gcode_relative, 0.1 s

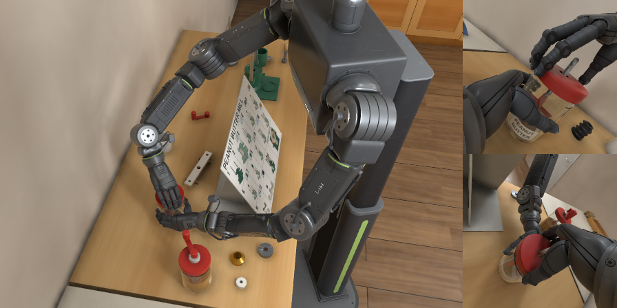R 481 -23 924, 0 0 -100, -39 92 0, 80, tips 13 -4 104, 18 88 103, 3 89 104, -10 89 102, -24 87 86. L 485 -22 863, 39 -88 -26, -91 -41 0, 78, tips 13 8 103, 18 -83 105, 4 -83 105, -10 -83 103, -23 -80 90. Base. Camera 435 767 1972, -12 -65 -75, -99 17 0

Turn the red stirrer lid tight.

T1 G91 G1 X-0.6 Y1.2 Z0.2 A-0.1 B0.0 C-8.9 S65.3
T1 M100 (ring) 0.0 -1.3 0.0
T2 G91 G1 X0.0 Y0.0 Z0.0 A0.0 B0.0 C0.0 S63.1
